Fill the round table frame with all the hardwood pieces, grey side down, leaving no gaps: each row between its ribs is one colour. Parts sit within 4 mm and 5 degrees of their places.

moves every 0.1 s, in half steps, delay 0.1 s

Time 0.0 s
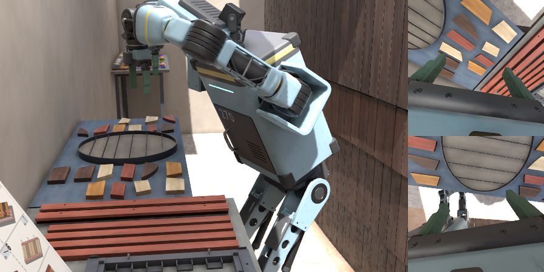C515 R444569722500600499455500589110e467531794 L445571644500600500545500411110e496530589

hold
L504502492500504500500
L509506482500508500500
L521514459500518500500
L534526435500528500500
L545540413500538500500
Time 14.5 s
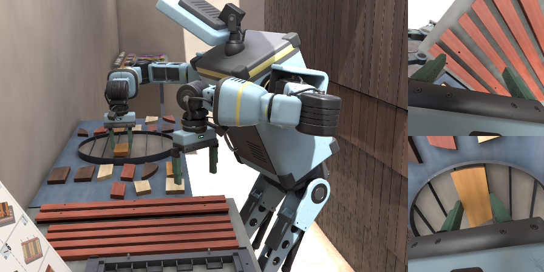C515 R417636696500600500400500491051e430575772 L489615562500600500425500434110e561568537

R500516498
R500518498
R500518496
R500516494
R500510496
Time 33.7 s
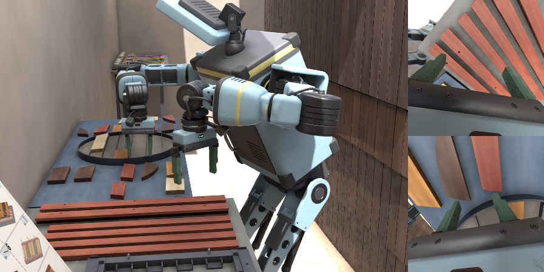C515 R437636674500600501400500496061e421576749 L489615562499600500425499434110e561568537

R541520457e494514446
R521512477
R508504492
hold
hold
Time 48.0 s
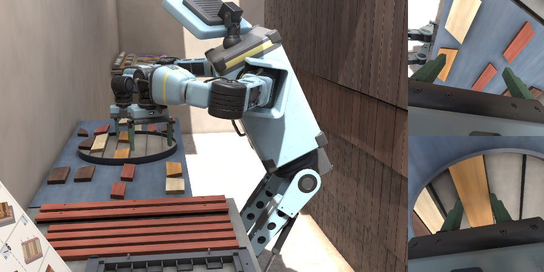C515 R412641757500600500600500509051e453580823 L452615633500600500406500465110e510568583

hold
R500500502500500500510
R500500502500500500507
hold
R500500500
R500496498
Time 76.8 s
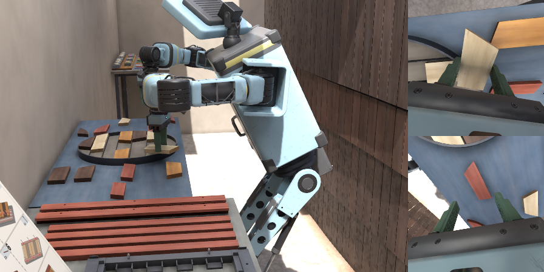C515 R436616798500600500402500518070e484572858 L454632687500600500469499405056e471569613

L474502613500596500500e449504608
L473504611500594500500e459506607
L475508603502588502500e469510601
L479510587502576502500e481510583
L486508560502554502500
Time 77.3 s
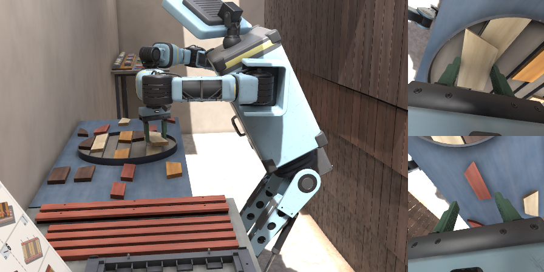C515 R436616798500600500402500518070e484572858 L447633715500600499410500456056e458571642

L489504536500534502500
L495504516500516500500
L498502504
hold
hold
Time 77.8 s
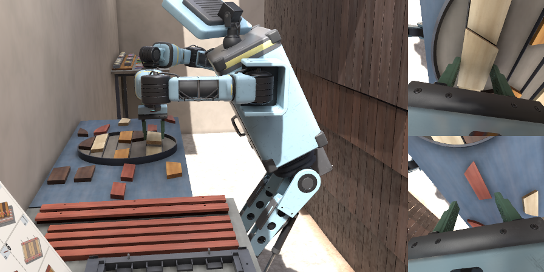C515 R436616798500600500402500517070e484572858 L444634727500600500400500492056e456572652

hold
hold
L500502500494498500500
L500504500488498498500
L498508500490498498500
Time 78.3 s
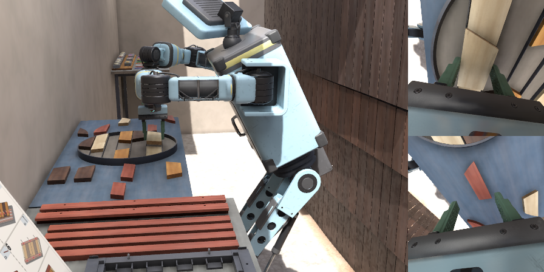C515 R436616798500600500402500518070e484572858 L444635727500600497400500491056e456572652

L498510500
L500508502
L500504504
L500504504506500502500
L500508502512500502500
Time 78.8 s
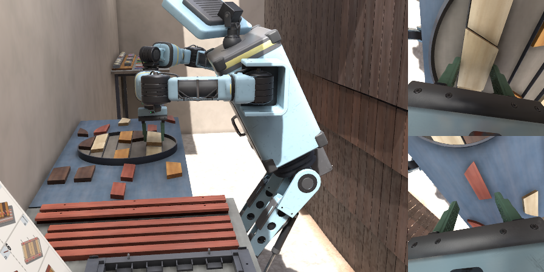C515 R436616798500600500402500518070e484572858 L444637727500600494400500490056e456573655

L500516498510500500500
L500520498
L500514498
L500504500
hold
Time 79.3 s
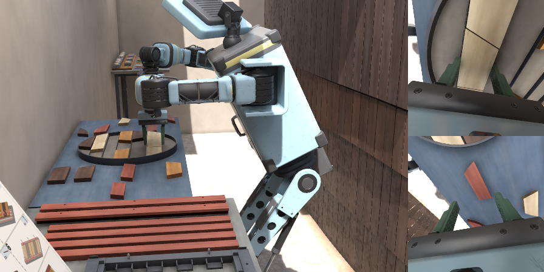C515 R437616798500600500402500518070e484572858 L444640727500600500400500490056e456576652

hold
L500502500500500500510
L500502500500500500507
hold
hold
L500496500
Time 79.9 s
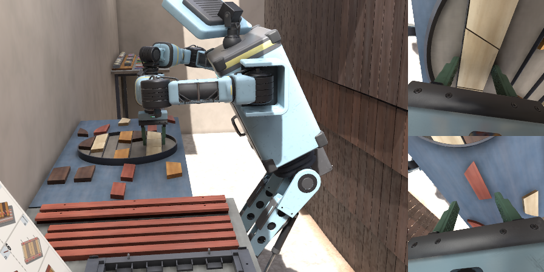C515 R436616798500600500402500518070e484572858 L444640727500600500400500490064e456576652

L500490500
L500482498
L502472496
L505468482500500500503e503476478
L513476460e507478456
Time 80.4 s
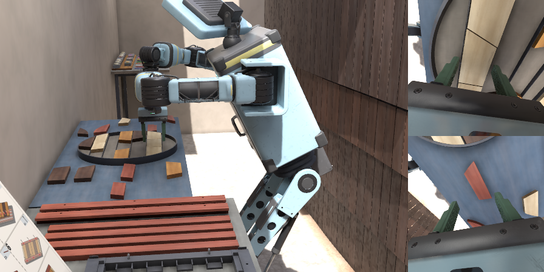C515 R436616798500600500402500518070e484572858 L444636726500600500400500490065e456574651

L522486433e512486432
L531494409e521494409
L535496393e533494393
L536498385e544496387
L538500383e555498388
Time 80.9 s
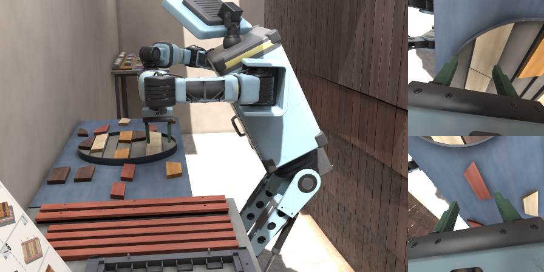C515 R436616798500600500402500517070e484572858 L452633704499600500400499490066e461570632

L538500383e566498386
L538506383e577502392
L538510383e589506395
L535516389e593510409
L531526399e596516419
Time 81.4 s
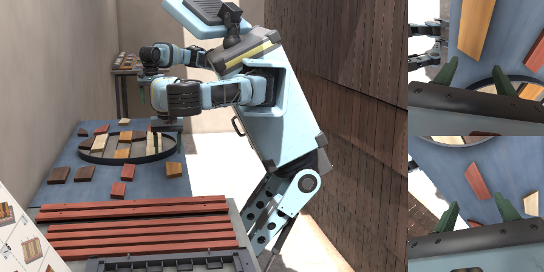C515 R436616798500600500402500518070e484572858 L463634673499600500400499490066e481571602

L526528423e578514442
L516522449
L507512474
L502504490
hold
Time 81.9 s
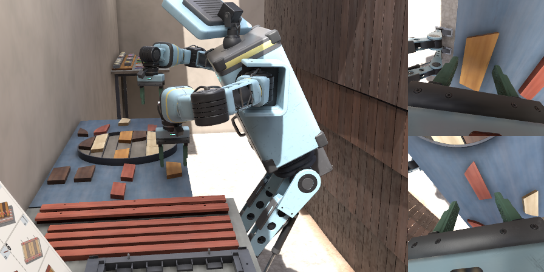C515 R436616798500600500402500518070e484572858 L468639658499600500400499490066e499574588

hold
L500510510
L501520516
L500520512
L500512504
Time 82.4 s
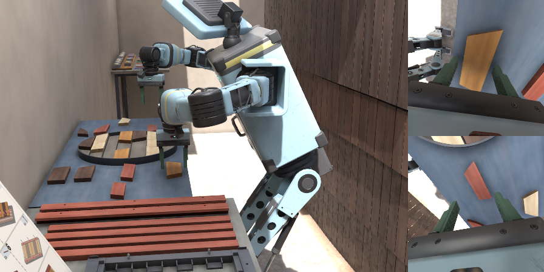C515 R436616798500600500402500518070e484572858 L468642659500600500400500490066e497575589

L500506500
hold
hold
L500500500500500500476
hold
